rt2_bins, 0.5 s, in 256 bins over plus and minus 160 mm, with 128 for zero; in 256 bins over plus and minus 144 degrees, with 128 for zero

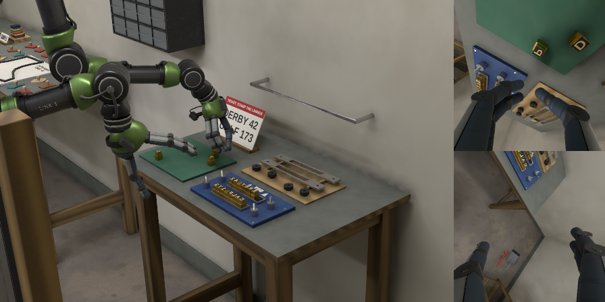R 361 -231 229, 67 -2 -74, 74 -2 67, 126, tips 0 -75 146, 12 74 147, -12 74 147. L 541 234 71, 19 -44 -88, 62 75 -24, 17, tips 0 18 145, 12 -17 146, -12 -16 146. Base. Camera 348 -1615 888, 10 91 -41, 99 -13 -4

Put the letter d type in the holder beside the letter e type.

0 128 128 128 128 128 128 0 128 128 128 128 128 128 128 128 128 116 172 117 127 127 128 220 128 128 128 128 128 128 128 128 128 128 128 128
